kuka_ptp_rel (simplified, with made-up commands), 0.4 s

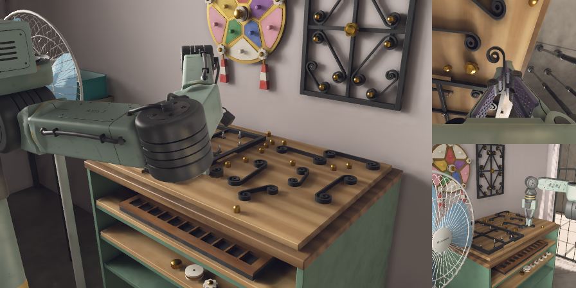R joints 87 93 -79 130 98 -96 -57, 563 -134 79, 1 -1 -100, -98 -19 -1, 3. Torso joints 618. Base. Camera -83 -759 477, 70 62 -36, 66 -75 -2

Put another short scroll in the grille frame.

PTP_REL {A1 -13.99, A2 5.62, A3 0.61, A4 1.72, A5 4.86, A6 3.79, A7 35.22}
GRIP(0.0)
SET_torso({t1 0.9})
